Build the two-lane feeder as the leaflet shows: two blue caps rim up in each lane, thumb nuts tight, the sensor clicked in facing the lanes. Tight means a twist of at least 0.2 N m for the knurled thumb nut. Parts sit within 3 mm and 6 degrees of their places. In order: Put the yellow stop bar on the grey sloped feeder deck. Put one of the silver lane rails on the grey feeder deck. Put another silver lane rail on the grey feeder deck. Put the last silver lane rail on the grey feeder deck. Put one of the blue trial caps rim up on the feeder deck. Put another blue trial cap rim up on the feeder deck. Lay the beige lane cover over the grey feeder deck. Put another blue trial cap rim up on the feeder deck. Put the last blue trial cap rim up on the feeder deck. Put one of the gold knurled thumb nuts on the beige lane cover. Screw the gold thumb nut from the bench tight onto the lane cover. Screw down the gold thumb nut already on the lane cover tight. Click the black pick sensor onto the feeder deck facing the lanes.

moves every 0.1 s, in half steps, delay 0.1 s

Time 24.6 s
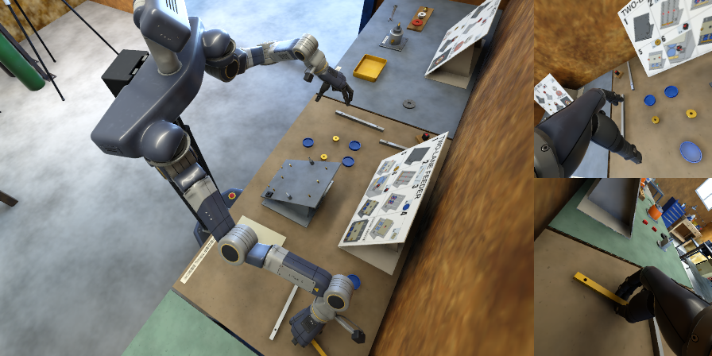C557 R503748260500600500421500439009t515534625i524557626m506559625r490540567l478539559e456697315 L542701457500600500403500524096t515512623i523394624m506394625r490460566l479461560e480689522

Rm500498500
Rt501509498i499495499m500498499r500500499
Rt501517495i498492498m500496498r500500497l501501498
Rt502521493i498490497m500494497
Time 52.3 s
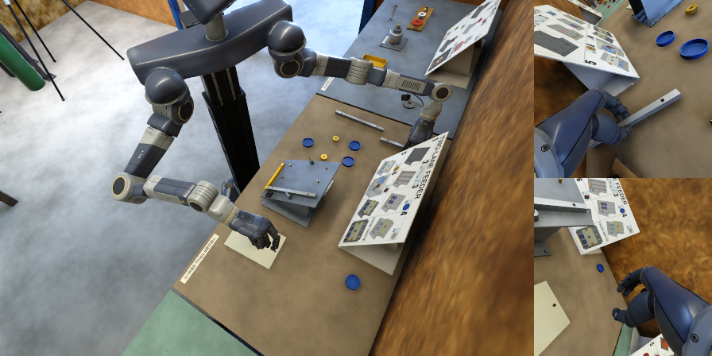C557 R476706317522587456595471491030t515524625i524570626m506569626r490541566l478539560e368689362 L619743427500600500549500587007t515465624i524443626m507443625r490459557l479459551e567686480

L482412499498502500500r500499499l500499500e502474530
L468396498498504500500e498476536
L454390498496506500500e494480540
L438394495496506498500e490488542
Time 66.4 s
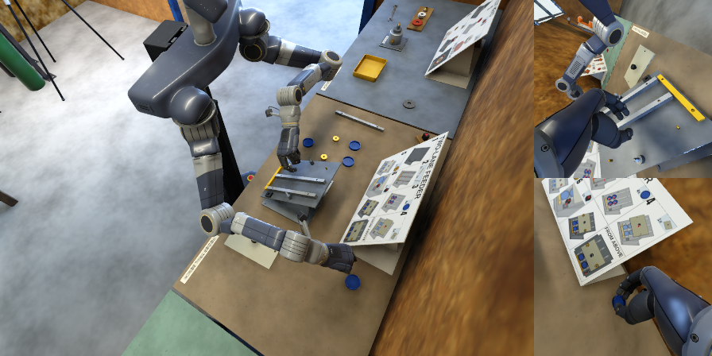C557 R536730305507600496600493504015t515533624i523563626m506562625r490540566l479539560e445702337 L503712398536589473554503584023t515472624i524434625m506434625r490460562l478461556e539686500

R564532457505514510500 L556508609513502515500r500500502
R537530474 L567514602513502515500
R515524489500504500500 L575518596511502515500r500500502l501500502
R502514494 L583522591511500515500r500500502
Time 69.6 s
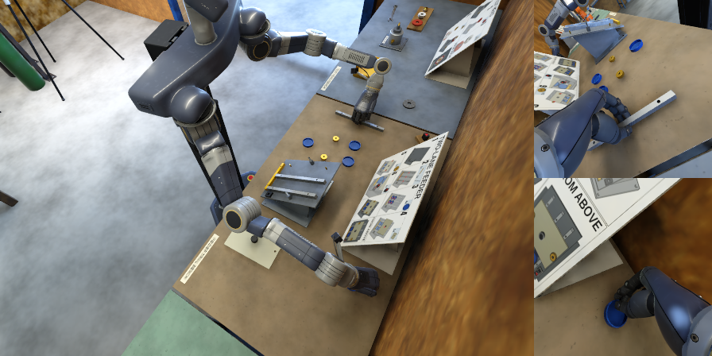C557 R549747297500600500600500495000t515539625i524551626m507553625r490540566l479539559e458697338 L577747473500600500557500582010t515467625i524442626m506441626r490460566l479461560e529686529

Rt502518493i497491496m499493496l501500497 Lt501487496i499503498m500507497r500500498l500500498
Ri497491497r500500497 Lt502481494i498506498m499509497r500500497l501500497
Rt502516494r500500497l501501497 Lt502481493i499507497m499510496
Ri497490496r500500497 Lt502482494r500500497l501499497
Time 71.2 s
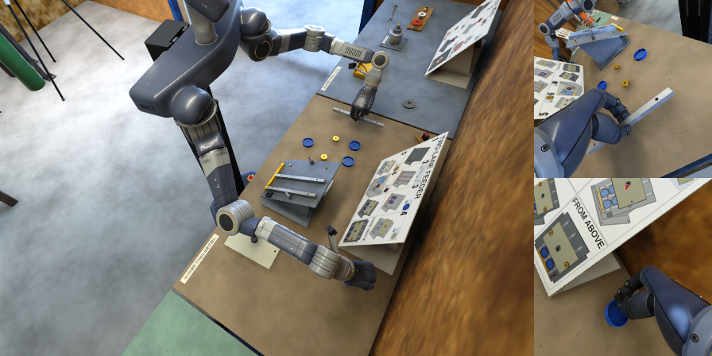C557 R544737301503600498600497498000t514541624i523551626m506553625r490542557l478541551e452699337 L572737470502600499557500582007t515464624i523442625m506443626r490459557l478459552e528683533

R409444561493488488500e415550524 L458470468496500498500
R407448563491486487500e420550536 L471486476r500498499
R406452565489484487500e426548544 L485498487
R404454567489482485500e433546555
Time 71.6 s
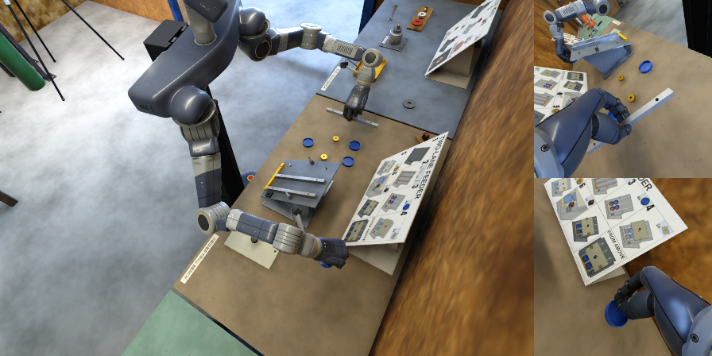C557 R522723315515598490599486509000t514541624i523551626m506553624r490542556l478541551e429713345 L564732463504600497557500582007t515465624i524442625m506443626r490457556l478458551e525684537

R402456569487480483500e438544565
R400458569485480483500 L498498500
R402460567483480483500
R408462565481478483500 L498498500500500498500
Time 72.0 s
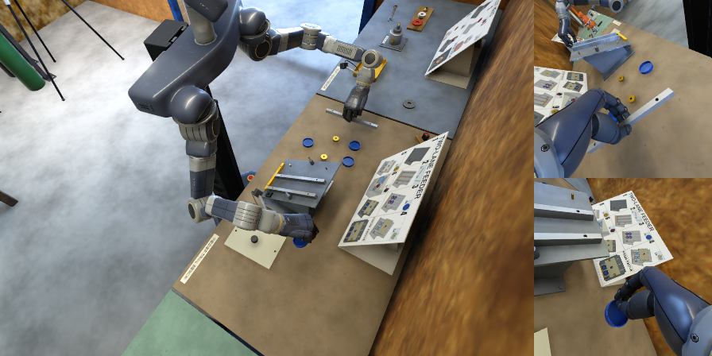C557 R502714329530594481594476525000t514541624i523551626m506553624r490542556l478541551e417723362 L564732463504600497557500582007t515465624i524442625m506443626r490457556l478458551e525684537

R419466558481478485500
R431472548483482487500e512526569
R446480535488488491500e523520553
R465488524494494496500e516510529
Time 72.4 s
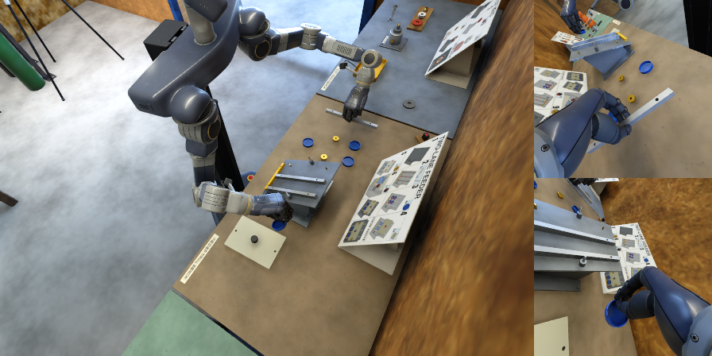C557 R488707340542587473587471540000t514541624i523551626m506553624r490542556l478541551e419729378 L564732463505600497557500582007t515465624i524442625m506443626r490457556l478458551e525684537

R479492513e508504508
R490498505
hold
hold
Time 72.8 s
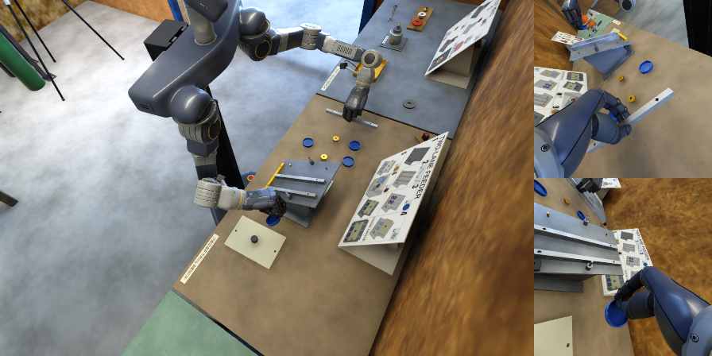C557 R485706342542586473586471541000t514541624i523551626m506553624r490542556l478541551e420730380 L564732463505600497557500582007t515465624i524442625m506443626r490457556l478458551e525684537

hold
R498498500i498489496m500495498r500501499 L487484489
L473472475498500498500
L451462451494500492500t501483494m499511495e498494506
L430460430491500487500e496498506
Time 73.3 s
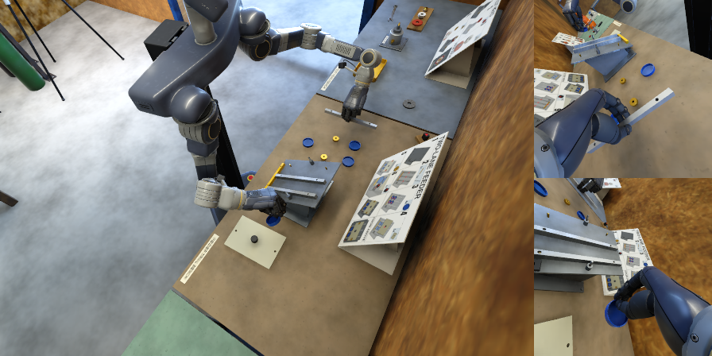C557 R485706342542587473586471541000t515541624i524550626m506553625r490543556l478541551e420730380 L560729459506600496557500582007t515465624i524442625m506443626r490457556l478458551e524683538

L416460419489500485500
L412464415489500485500
L410466415489502485500e513504483
L410468415487502483500e521496475
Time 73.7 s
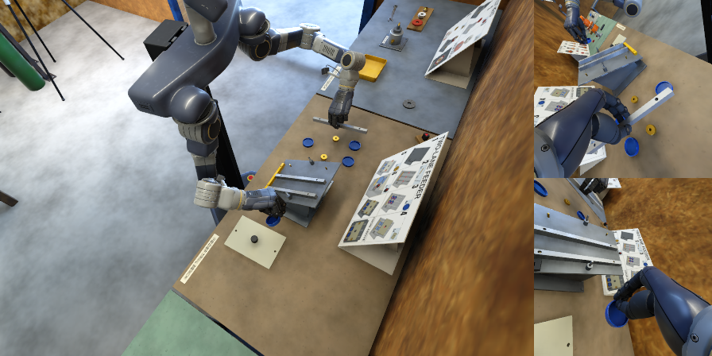C557 R485706342542587473586471541000t515541624i524550626m507553625r490543556l478541551e420730380 L543720441517598489557500582007t515465624i524442625m506443625r490457556l478458551e525684536

L410470417487500483500
L408470417487500483500
L408472415487502481500
L412476415485502481500
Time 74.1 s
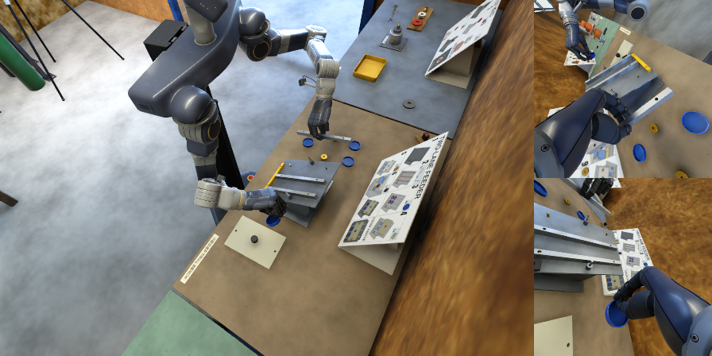C557 R485706342542587473586471541000t515541624i524550626m507553625r490543556l478541551e420730380 L524714422529593480558499582007t515465624i524442625m506443625r490457556l478458551e533683524

L422486418485500483500
Rt504516493i497491496m499493497 L434496422487500485500e529506401
L457514438491500489500
L482528455494500492500
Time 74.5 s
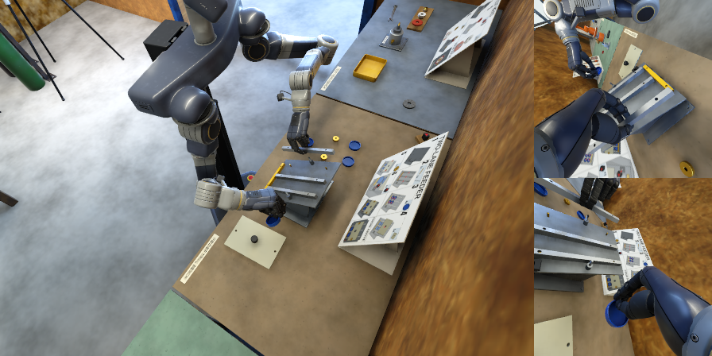C557 R485706341542587473586471541000t515540624i525550626m506553625r490543556l478541551e420730379 L508712404540587471558500581007t515465624i524442625m506443625r490457556l478458551e539684504

L501530474
L509526488
L508516496
hold
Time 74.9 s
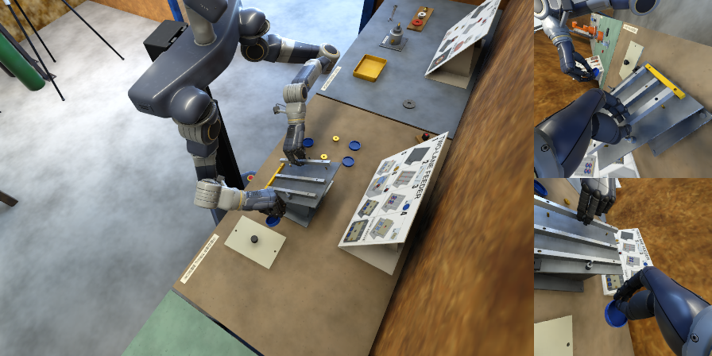C557 R485706341542587473586471541000t515540624i525550625m506553625r490543556l478541551e420730379 L509718399542585470558500581007t515465624i524442625m506443625r490457556l478458551e538687502

hold
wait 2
Lt500483494m500511494
L500498504
hold
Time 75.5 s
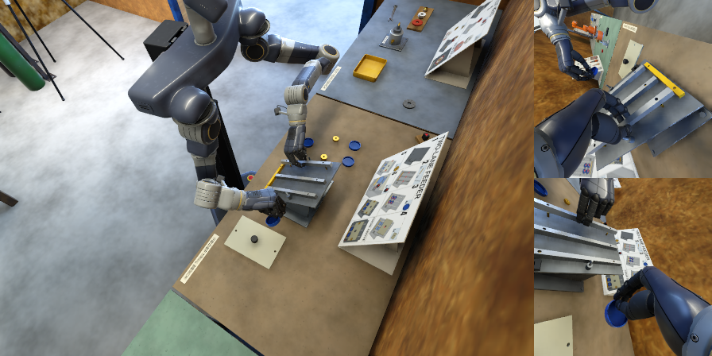C557 R485706341542587473586470541000t515540624i525550625m506553625r490543556l478541551e420730379 L509718399542585470558500581007t515465624i524442625m506443625r490457556l478458551e538688502

hold
hold
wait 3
Ri496490496m500494497 L502502500
L502506500500500498500
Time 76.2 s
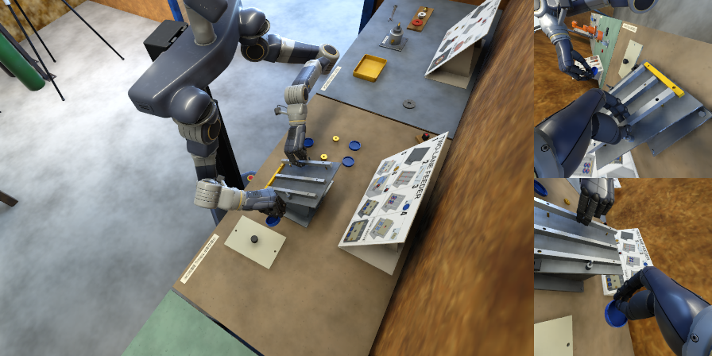C557 R485706341542587473586470541000t515540624i525550626m506553625r490543556l478541551e420730379 L509718399542585470558500581007t515465624i524443625m507444625r490457556l478458551e538688502

L502510500
L502510498
L504510498
L504508498
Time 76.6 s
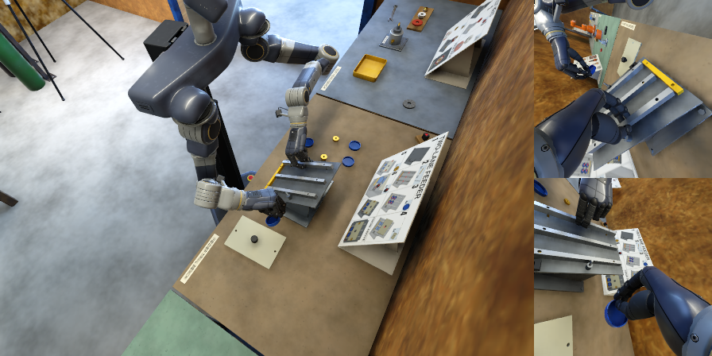C557 R485706341542587473586470541000t515540624i524550626m507553625r490543556l478541551e420730379 L510721398543585470558500581007t515465624i524443625m507444625r490457556l478458551e538689502

L502504500i499506498
hold
hold
L500502500
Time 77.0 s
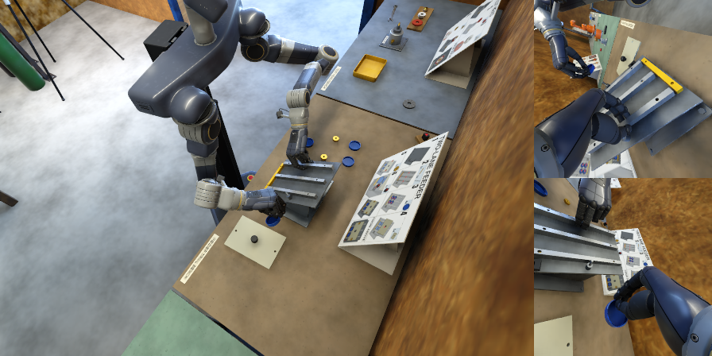C557 R485706341542587473586470541000t515540624i524550626m507553625r490543556l478541551e420730379 L511722398543585470558500581007t515465624i524442625m507444625r490457556l478458551e538689502

L502506500t500488496i499505498m499508496
Lt500496499i500502500m499503499
L498498502t500501500i500499500m500499500
L498496502t500502500i500498500m500498500
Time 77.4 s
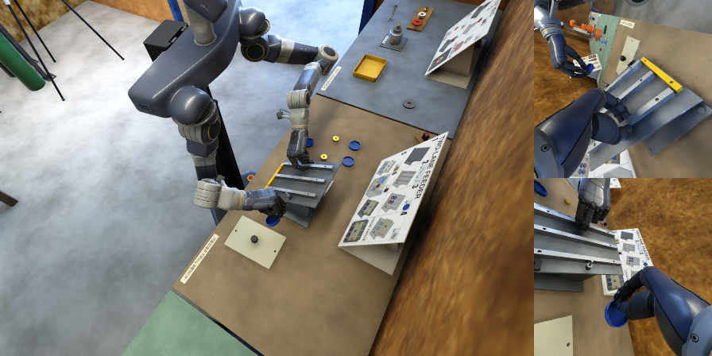C557 R485706341542587473586470541000t515540624i524550626m507553625r490543556l478541551e420730379 L511722398543585470558500581009t516466625i524442625m507443626r490457556l478458551e537689503

L496494504t500499500i500500499m500500499
L487478509t500500499i500499500m500499500
L481462515498498500500t500505500i500494500m500493500r500501501l500500501
L481450525494488504500t500510500i500489501m500488500r500502504l500502504
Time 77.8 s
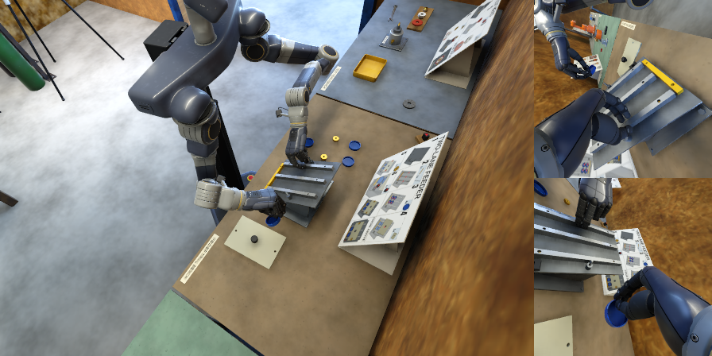C557 R485706341542587473586470541000t515540624i524550626m507553625r490543556l478541551e420730379 L510719399543585470558500582011t516467624i524440625m507441625r490457556l478458551e538689502

L492444534489476509500i500492500m500490500l501503504
L516442547485464513500t500505500m499495500r500502506l500501503e486510545
L541448558481456515500i500499500r500500504l500500502
L565460562481454515500r500500504l500500502
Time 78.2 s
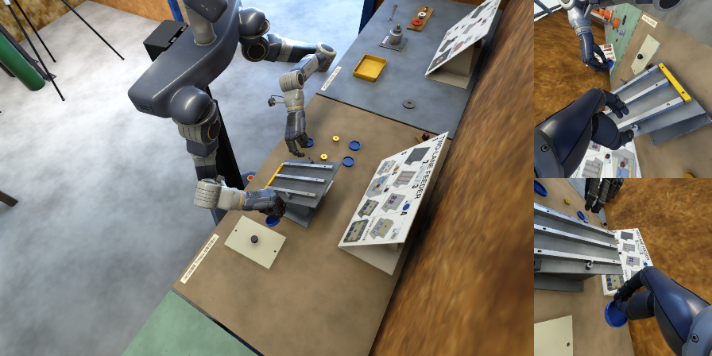C557 R485706341542587473586470541000t515540624i524550626m507553625r490543556l478541551e420730380 L512706409543586471535514593030t515476625i524431625m506430625r490459562l478460555e534691512

L579474558481456515500r500500502
L580494542483462513500r500500502l500500502
L571508526487468509500r500500502
L551514513494480506500l500500502
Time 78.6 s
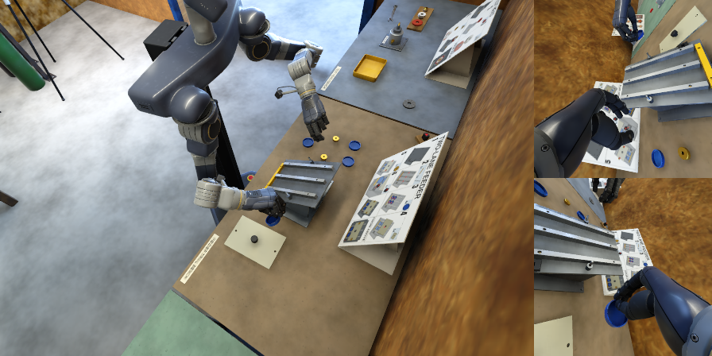C557 R485706342542587473586470541000t515540624i524550626m507553625r490543556l478541551e420730380 L528703418542586472508527596031t515476625i524431626m506430625r490459565l478460557e525697525

L534514506498490502500r500501501
L514510503l501500501
Ll501501501
L498498500
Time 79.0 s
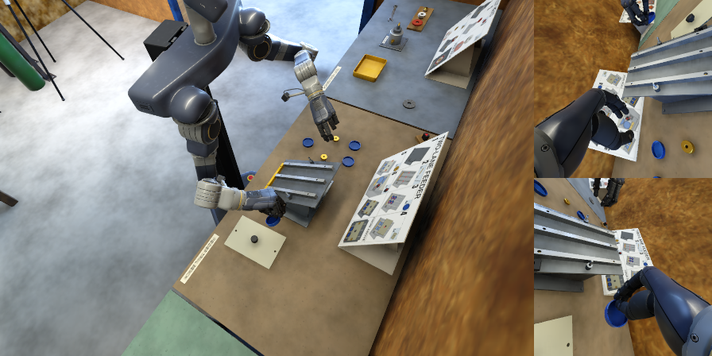C557 R485706341542587473586471541000t515540624i524550626m507553625r490543556l478541551e420730379 L534706419542587474500529596031t515476625i524431626m506430625r490460566l478460559e521700528

L498498500
hold
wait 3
L496498500
hold
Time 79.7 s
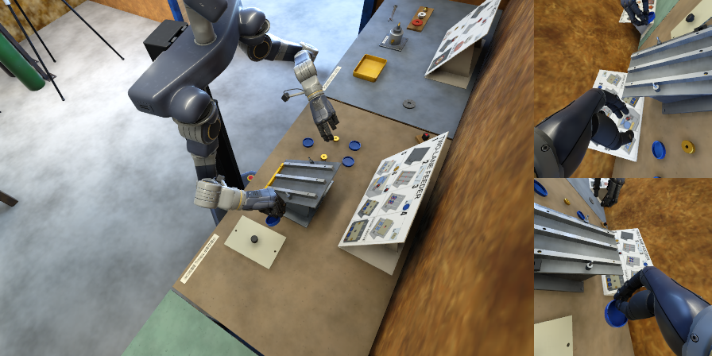C557 R485706342542587473586471541000t515540624i524550626m507553625r490543556l478541551e420730380 L534706419542587474500529596031t515476625i524431626m506430625r490460566l479461560e521700528

hold
hold
Rt504516494i496489495 B497499498
B487495492
B473490483
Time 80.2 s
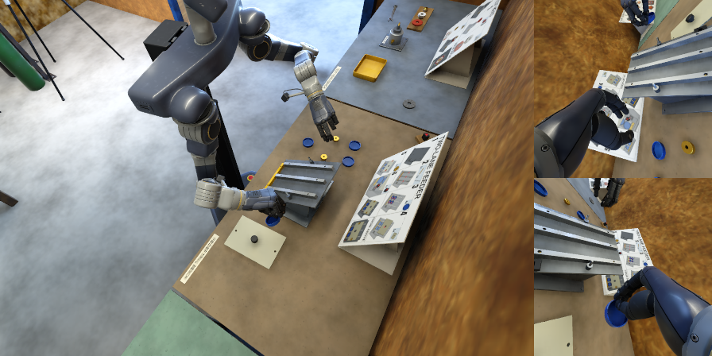C557 R484706341542587473587471540000t515540624i523551626m507552625r490543556l478541551e417730380 L533706418542587473501529596031t515476625i524431626m506430625r490460566l479461560e519700527

Rt504514495i498490496m499496498 B460486475
Rt504511497i499491497m499497499 B451483470
B446481468
Rt504512496 B447481468
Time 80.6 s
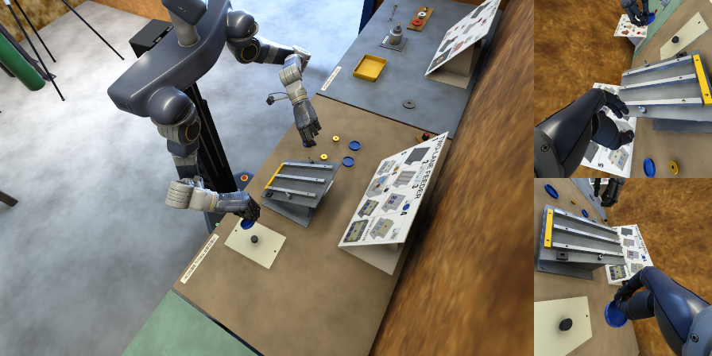C557 R455706339540586470590470533000t516540624i524550626m506553625r490543556l478541551e389730383 L510706412540587470509529595031t515476625i524431626m506430625r490460566l479461560e504700521

B452483470
B462486475
B474491483
B488496492
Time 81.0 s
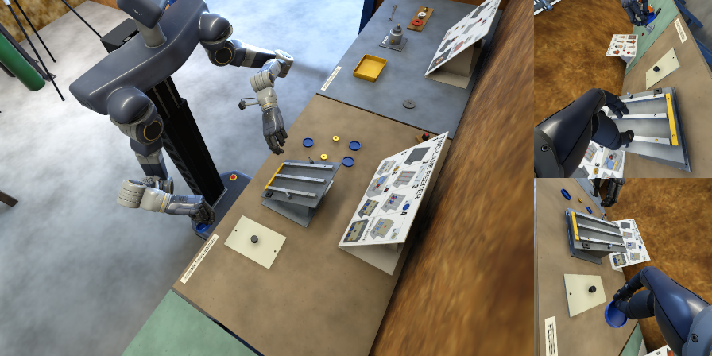C557 R424706338538586466592470526000t516540624i525550626m506553625r490543556l478541551e366730387 L485706406538586467516529594031t515476625i524431626m506430625r490460566l479461560e491700516

hold
L510504501
hold
hold
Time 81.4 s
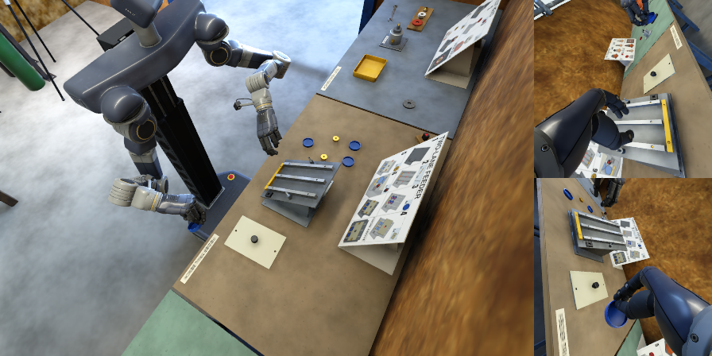C557 R424706339537587466592471525000t516540624i525550626m506553625r490543556l478541551e365730387 L485706406537587467517529594031t515476625i524431626m506430625r490460566l479461560e491700516

hold
hold
hold
hold
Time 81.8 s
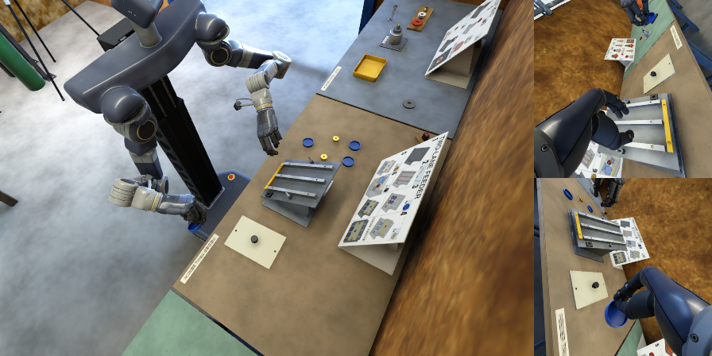C557 R423706339537586466592470525000t516540624i525550626m506553625r490543556l478541551e365730387 L484706406537587467517529594031t515476625i524431626m506430625r490460566l479461560e490700516

R514494507 L509508511500500502500t500494500i500506500m500505500
R531488514500502498500 L519516521502498504500
R559486521502506496500 L536532538507492512500m500505500
R585486529506510494500 L551544551511486521500t500496499i499503499m500502499
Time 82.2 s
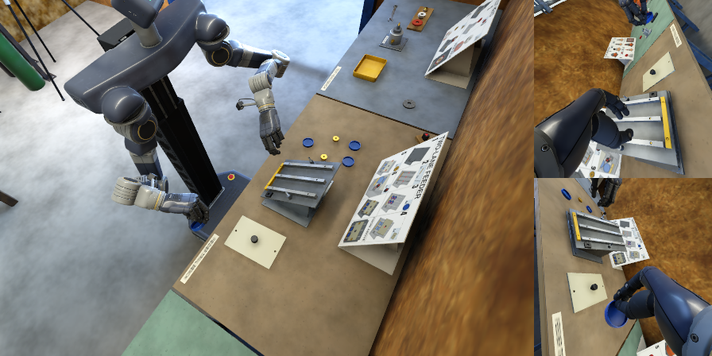C557 R428705340537586466592470524000t516540624i525550626m506553625r490543556l478541551e366729386 L487709409535588468515528595021t516471625i524436626m506435625r490460566l479461560e487700522

R600492541508514494500t503513495m500496498 L565554560513484527500t499499500i500501500m500502500
R601500555508516492500t504515494i496491496m500495497 L571558564515482527500t500495499i499503499m500502499l500500499
R592510571509518488500t504517494i496490496m500494497 L573556566517480527500t501491498i499505499m500505499r500500497l500500498
R582516582511520489500t504517493 L569554566517480527500t500501500i500499500m500500501r500499500l500500501e493480526
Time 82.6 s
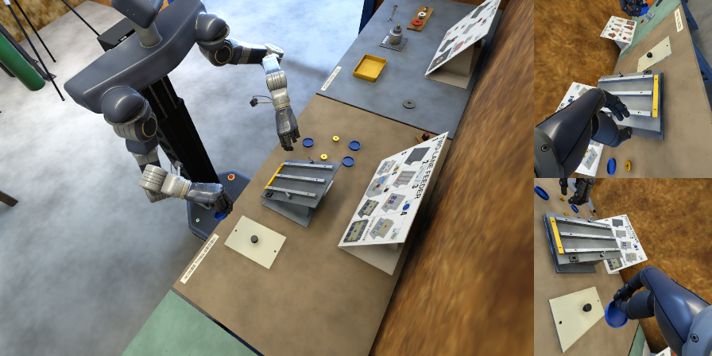C557 R450704350537587468593465512000t515540624i524550626m506552625r490543556l478541551e372731389 L502721422521596482498519598014t515467624i523439625m506437625r490460566l479461559e481698532

R573520592513522489500i497489495 L567550564517482525500m500498501r500500501l500500501
R567524594513524487500 L565546560517484521500
R565530594515526487500 L555540549515486517500m500499500
R563534593517528487500e488492575 L540536536511488513500
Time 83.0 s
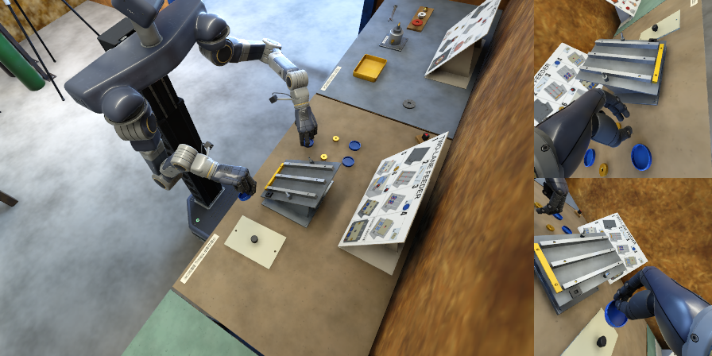C557 R466709369539587470590457492000t516540624i525550625m507553625r490543556l478541551e373732407 L516732436504600495483505598017t515469624i524437625m506436625r490460566l479461560e482695534

R561538587519528485500e492490570 L521530519508494506500
R558540575517528485500e498486574 L506524508504498502500
R549544553513522489500e503484564 L500514502
R541544528508516492500e506486546
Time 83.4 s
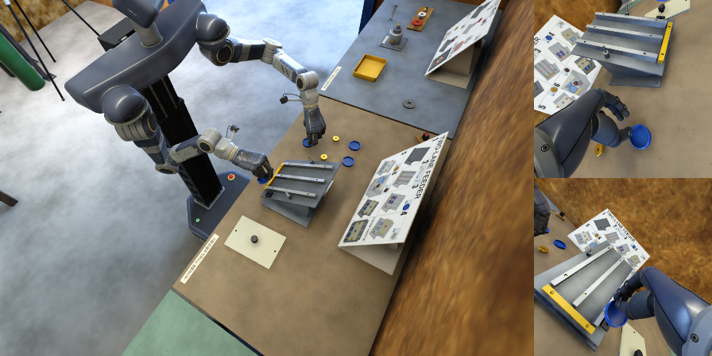C557 R480718387542587473581451469000t516540624i525550625m507553625r490543556l478541551e373729423 L520739440499600500478500598018t515470624i524437625m506436625r490460566l479461560e481696534

R526538505504508496500e505494520
R514528495502502498500
R504516492
R498504496
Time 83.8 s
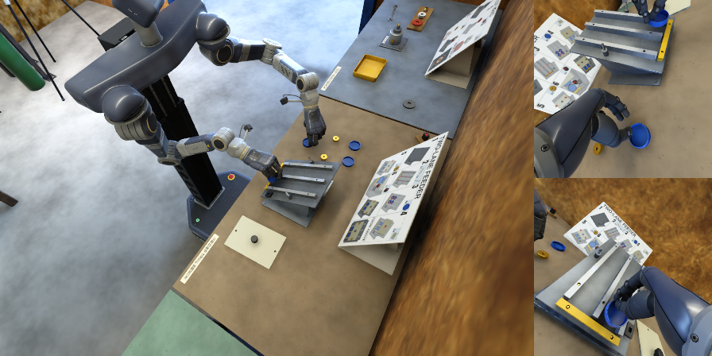C557 R486726389542587473578450463000t516540624i525550625m507553625r490543556l478541551e374728425 L520739440500600500478500598018t515470624i524437625m506436625r490460566l479461560e481696534

hold
hold
hold
hold
L496498498
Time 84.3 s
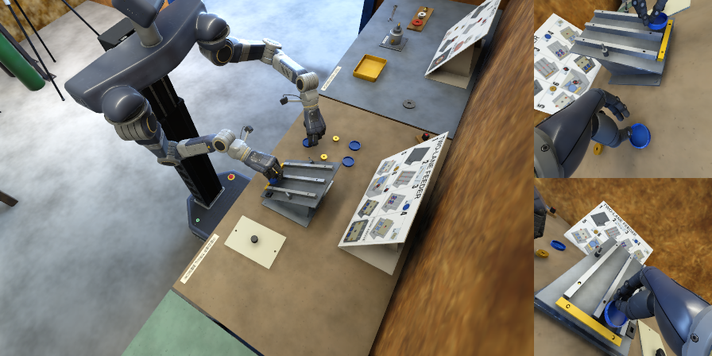C557 R486726389542586473578450463000t516540624i525550625m507553625r490543556l478541551e373728425 L520739440500600500478500598018t515470624i524437625m506436625r490460566l479461560e481696534

R496500498 L496498496
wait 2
L498498500
hold
R496500500498500498500 L498508500
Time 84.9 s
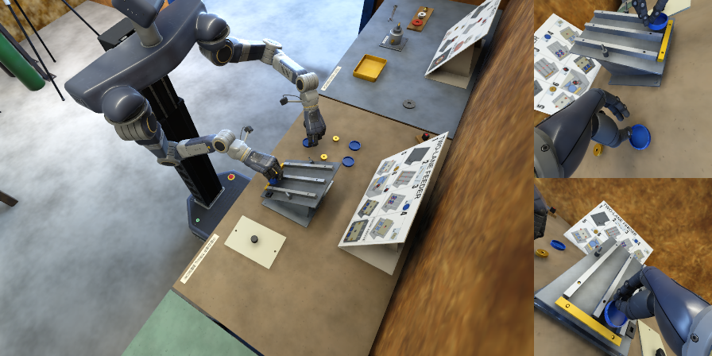C557 R486726388542586473578450463000t516540624i525550625m507553625r490543556l478541551e373728425 L520739440500600500478500598018t515470624i524437625m506436625r490460566l479461560e482696534

R494500500496502494500t504515494m499495497 L498528500
R494502498494502494500 L496540500t500496500i500504500m500505500
R496504498496500496500 L496536500
R498506498t504514495i496490496 L498522500t500496500i500504500m500505500e496504500
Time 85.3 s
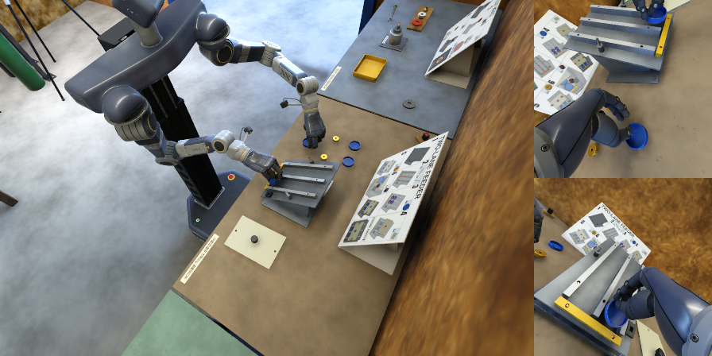C557 R485726388545584470576446464000t516540624i525550625m506553625r490543556l478541551e371728425 L520745440500600500478500598014t515468624i524439625m506439626r490460566l479461560e479699533

R500508496 Lt500496500i500504500m500506500
R502510496 L498500500i500504500m500505500
R504510494m500496498 Lt500496500i500505500m500506499
R504510496t503512496i497491496m500497499 Lt500496500i500505500m500505499
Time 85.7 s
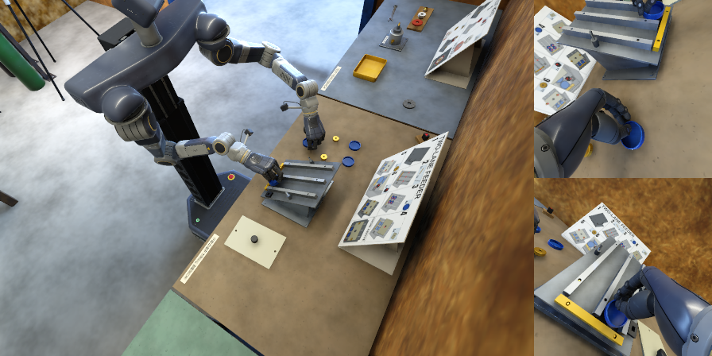C557 R486728388545584470576446464000t515540624i524550626m506552625r490543556l478541551e371728425 L520747440500600500478500598004t515463624i524444625m506446626r490460566l479461560e479699533

R502512496t503510497i498492497m500498499 Lt500496500i500505500m500503500
R500508496t502505499i499496499m500499500 Lt500498499i500501499m500501499
R498504498t501500500i501500500m500499500 Lt501492497i499503498m500503498r500499498l500500498
R496502500t500499500i500501500m500501500 Lt501487495i498504498m500505497r500500497l501500497
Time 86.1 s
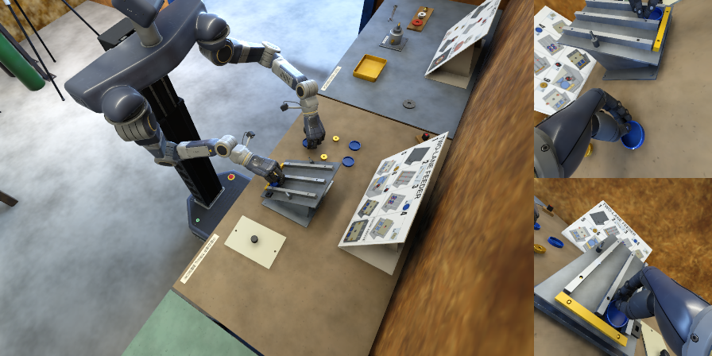C557 R487731387546584470576446464000t515540624i524551626m506553625r490543556l478541551e371728424 L520747440500600500478500598000t515462625i524447625m506448625r490460566l479461560e479699533

R496502502t500497500i500503500m500502499 Lt501487495i498505498m499506497
R492492506t500496500i500504500m500504499 Li498506498m499507497r500500497l501499497
R481474509t500493500i500510501m500506500r500499502l500499502 Lt501488496r500500497
R479470509t500496500i500508500r500496503l500499504e491504487 Lr500500497l500500498
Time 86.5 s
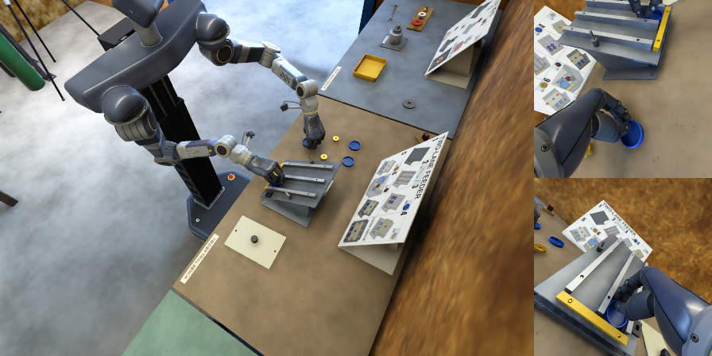C557 R486730388545584470576446464004t515536624i524555626m507556625r490543556l478541551e370727426 L520747440500600500478500598000t515460624i523447625m506449625r490460562l479461556e479699533

R488484505r500499505l500499503e494514454 Lr500500497l500500498
Ri500501499r500499503l501499505e499518434
Rr500501505e504516432 L498500498r500499497l500499498
Rl501499504e503512442
